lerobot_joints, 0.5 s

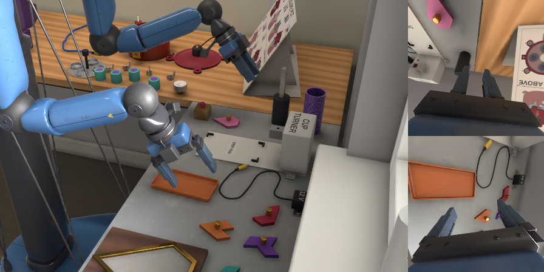R joints -4 -7 117 7 -82 81, 485 -164 93, 45 15 -88, 86 20 48, 94. L joints 20 -5 116 17 -76 -23, 515 306 122, 63 -7 -78, 8 100 -2, 32. Torso joints 736. Base. Camera 788 -1021 820, -25 79 -57, 95 30 0
{"right_j1.pos": -3.6, "right_j2.pos": -6.8, "right_j3.pos": 116.8, "right_j4.pos": 6.8, "right_j5.pos": -82.3, "right_j6.pos": 80.8, "right_grip.pos": 100, "left_j1.pos": 19.8, "left_j2.pos": -5.1, "left_j3.pos": 116.2, "left_j4.pos": 16.6, "left_j5.pos": -75.7, "left_j6.pos": -23.0, "left_grip.pos": 34, "t1.pos": 736.1, "forward.pos": 0.0, "left.pos": 0.0, "turn_left.pos": 0.0}

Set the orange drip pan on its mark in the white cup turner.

{"right_j1.pos": -14.1, "right_j2.pos": -11.9, "right_j3.pos": 118.6, "right_j4.pos": -6.7, "right_j5.pos": -75.3, "right_j6.pos": 55.0, "right_grip.pos": 100, "left_j1.pos": 15.3, "left_j2.pos": -10.1, "left_j3.pos": 104.2, "left_j4.pos": 47.3, "left_j5.pos": -31.5, "left_j6.pos": -49.9, "left_grip.pos": 31, "t1.pos": 736.1, "forward.pos": 0.2, "left.pos": 0.1, "turn_left.pos": 0.0}
